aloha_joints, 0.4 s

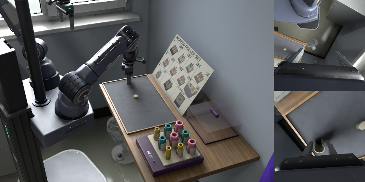R joints -12 67 15 77 -43 52 -88, 522 4 29, 0 0 -100, -67 -74 0, 45. L joints -32 -15 -15 111 -23 90 19, 282 258 369, 0 0 -100, 0 100 0, 110. Torso joints 531. Base. Camera -458 -1268 1161, 51 62 -60, 78 -62 2
[-0.566, -0.266, -0.269, 1.934, -0.403, 1.577, 0.330, 1.00, -0.208, 1.175, 0.255, 1.353, -0.750, 0.908, -1.529, 0.41, 0.531, 0.000, 0.000, 0.000]

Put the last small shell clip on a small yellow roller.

[-0.566, -0.266, -0.269, 1.934, -0.403, 1.577, 0.330, 1.00, -0.208, 1.175, 0.255, 1.353, -0.750, 0.908, -1.529, 0.21, 0.531, 0.000, 0.000, 0.000]
